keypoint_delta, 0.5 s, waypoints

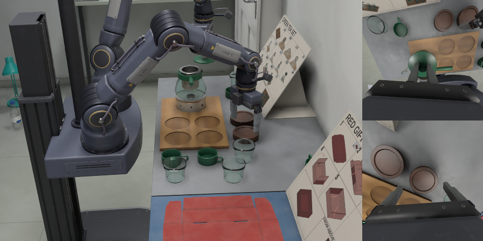R 188 808 1474, 0 100 0, 55 0 -84, 108. L 64 646 1705, 1 100 0, -21 0 -98, 20. Base. Camera 871, -2 48 88, 100 3 0

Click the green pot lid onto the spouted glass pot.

R500500500501501500501500500 L447493501500500511496500492 B500500500
